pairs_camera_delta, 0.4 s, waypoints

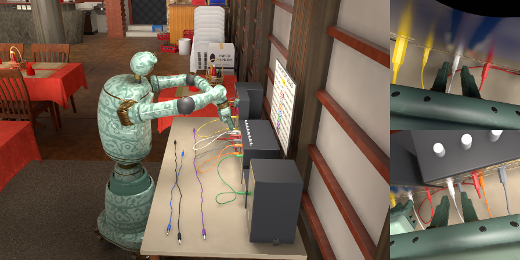R 213 -29 1965, 40 85 36, -8 42 -90, 24. L 233 -14 2160, 40 79 47, -1 51 -86, 24. Base. Camera 1013, 0 -90 -43

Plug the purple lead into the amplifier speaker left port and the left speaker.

R: position x=-57 y=+57 z=-115 rotation rx=-0.2 ry=+15.1 rz=+6.0 | L: position x=-46 y=-64 z=-7 rotation rx=-0.9 ry=-14.6 rz=-8.4
